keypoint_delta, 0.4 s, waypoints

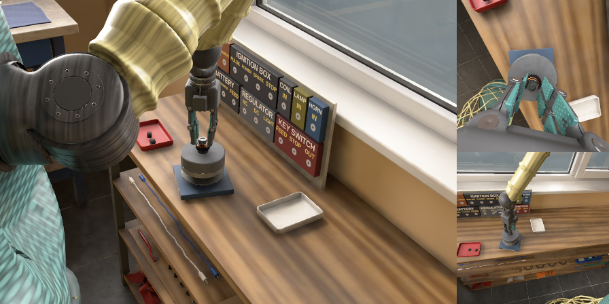R -46 747 1216, 0 100 0, 99 0 -13, 29. Base. Camera 898, 1 55 84, 100 -2 0

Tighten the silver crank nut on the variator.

R501500500528501490470501509 B500500500
